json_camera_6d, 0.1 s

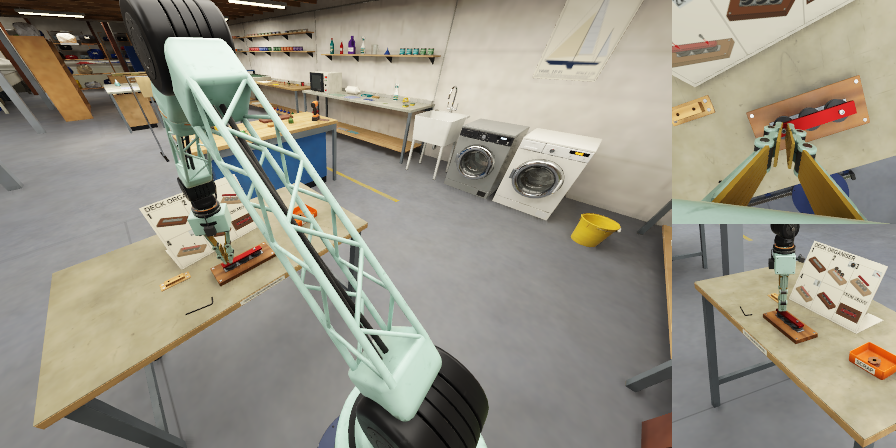R -458 142 944, 0 79 61, 96 -16 21, 8. Base. Camera 769, 0 -79 -61
{"arm": {"position": [-0.458, 0.142, 0.944], "rotation": [-0.270, -0.588, 0.763, 0.963, -0.164, 0.215], "gripper": 0.008}, "base": [0.000, 0.000, 0.000]}

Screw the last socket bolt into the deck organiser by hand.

{"arm": {"position": [-0.458, 0.142, 0.944], "rotation": [-0.125, -0.606, 0.786, 0.992, -0.075, 0.100], "gripper": 0.000}, "base": [0.000, 0.000, 0.000]}
